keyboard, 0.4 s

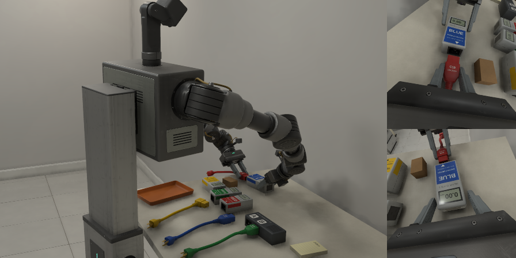R 321 776 1942, -41 68 61, 83 0 55, 75. L 227 781 2073, 44 61 -66, -83 0 -56, 33. Base. Camera 809, 0 26 96, 100 0 0

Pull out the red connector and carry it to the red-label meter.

R> a1 r6 z3 L> d1 r34 i6 j4 x33
